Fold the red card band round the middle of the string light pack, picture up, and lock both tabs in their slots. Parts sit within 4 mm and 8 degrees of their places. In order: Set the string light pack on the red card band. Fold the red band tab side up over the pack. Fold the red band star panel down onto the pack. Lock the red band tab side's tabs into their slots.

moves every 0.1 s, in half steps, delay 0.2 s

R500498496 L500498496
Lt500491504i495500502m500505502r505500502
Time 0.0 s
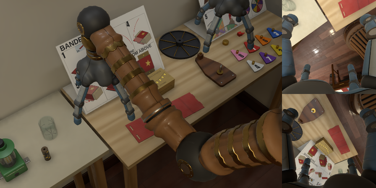C548 R571708511500600500436500423196t500390679i609500679m500609679r391500679e674622514 L469709434500600500564500577195t500610679i610500679m500390679r390500679e532673358

Lt500455512i483498507m500517507r517499507
R501498497 Lt500417508i445496512m499555512r555498512
Lt500392487i434495509m499566509r566497509
Lt500409472i437497502m499563502r563497502
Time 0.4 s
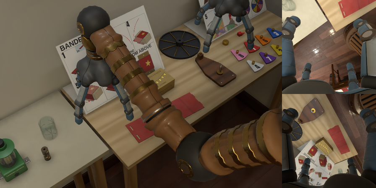C548 R571708510500600500436500423196t500390679i609500679m500609679r391500679e674622514 L469709434500600500564500577162t500582688i600499683m500400683r400500683e532673358

Lt500448475i465498498m500535498r535498498
Li493499500m500507500r507499500
Lt500494495i500500499m500499500r499500500
Lt500505503i496502490m500504490r504502490
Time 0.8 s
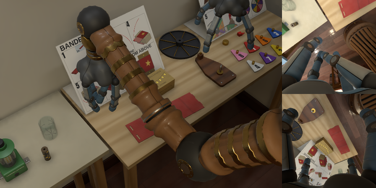C548 R571708511500600500436500424196t500390679i609500679m500609679r391500679e674622514 L469709434500600500564500577000t500478665i533495689m499467689r467496689e532673358

Lt500511508i492504469m501508469r508503469
Lt500517511i500505450m501500449r500503449
Lt500520512i507503456m501496456r493502455
Li510502474m501502469r490501474
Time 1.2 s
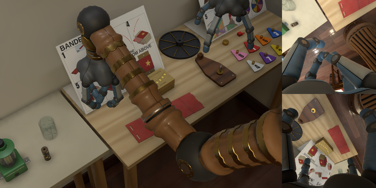C548 R571708511500600500436500424196t500390679i609500679m500609679r391500679e674622514 L469709434500600500564500577000t500479665i524498669m499468674r476499669e532673358

Lt500509505i505500491m500495493r495500492
Li503500497m500497496r497500497
Lm500498496
R470510500500502500500t500506500i494500500m500494500r506500500 L501506497500526506500
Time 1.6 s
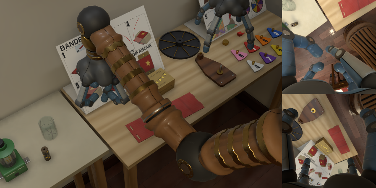C548 R571708511500600500436500424196t500390679i609500679m500609679r391500679e674622514 L469709434500600500564500577014t500500678i533500633m500467636r467500633e532673358

R424530504500506500500t500512500i489500500m500489500r511500500 L499518498500566515500
R393544503500508500500t500511500i489500500m500489500r511500500 L497526497500592520500
R383548505503510501500t500502501i496500501m500496501r504500501 L495528498500598522500
R385546505503510501500t500508502i485500503m500485503r515500503e377520486 L498526496502598521500
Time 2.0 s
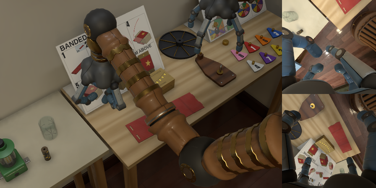C548 R560712511500600499433499425182t500400679i601500679m500601679r399500679e666624514 L469711434493600501585506552015t500500679i534500632m500466632r466500632e533674356

R391542504503508501500t500499499i499500499m500499499r501500499e380512483 L500524496502596521500
R396540504503508503500t500500498e383512475 L500522496500592522500
R396542506503508503500t500501499i499500499m500499499r501500499e384512466 L500524496500590522500
R397540508503508503500t500501500i503500499m500503499r497500499e381510459 L498522496503588518500
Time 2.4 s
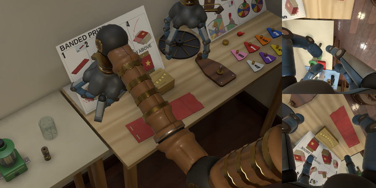C548 R535723513501600499428500430169t500404680i592500680m500592680r408500680e640628511 L467717435481598511596521481015t500500679i534500632m500465632r466500632e538680346

R401540507503508503500e382506452 L496524495508586514500
R408536504503508503500 L494522496510584509500
R442522500 L495522493513580505500
L493520494517578499500
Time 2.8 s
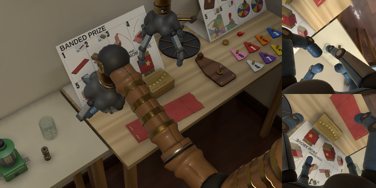C548 R514732515501600499424500435173t500404679i596500679m500596679r404500679e615630502 L467722435482594527560533427015t500500679i534500632m500465632r466500632e543683338

R500496500 L497520497518578497500
L497518499518580497500
L496520500520582496500e417466493
L491520499520584496500e397452497
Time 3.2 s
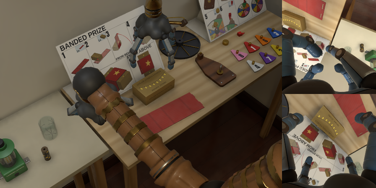C548 R508734515501600500423500436174t500404679i597500679m500597679r403500679e606630498 L466727436503590543509543410015t500500679i534500632m500465632r466500632e540683334

L487524495518586497500e391440515
L490520498517580495500
L494516500516572496500
L498514501514566498500
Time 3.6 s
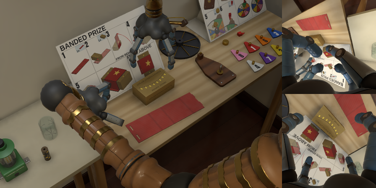C548 R508735515500600500423500436174t500404679i597500679m500597679r403500679e606631498 L466732436530584545461554425015t500500679i534500632m500465632r466500632e522674334

L500506500510546498500
L502498499
hold
hold
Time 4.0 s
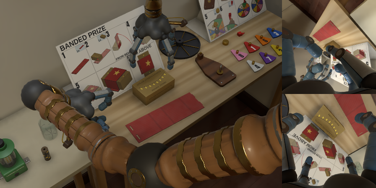C548 R508735515500600500423500436174t500404679i597500679m500597679r403500679e607631498 L465735436552578533434562457015t500500679i534500632m500465632r466500632e507661343

hold
hold
R502498499
L504498498
